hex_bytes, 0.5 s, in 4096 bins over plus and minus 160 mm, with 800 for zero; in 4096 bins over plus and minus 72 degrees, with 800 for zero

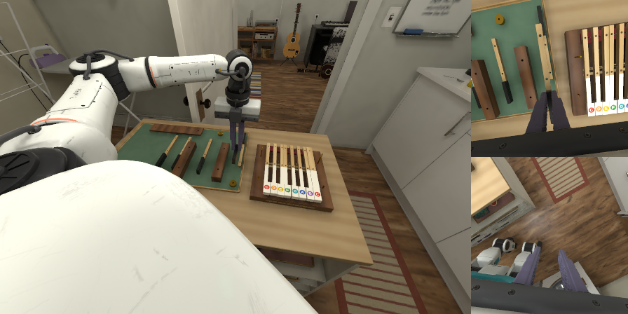R 373 275 -138, 0 100 1, 66 0 -75, 40. L 5 395 461, -1 100 0, 98 1 -17, 10. Base. Head 48 44. Camera 1350, 0 70 72, 100 0 0

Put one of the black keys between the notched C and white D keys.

800800800800800800B067CADE1901800800800FFF800800800800800
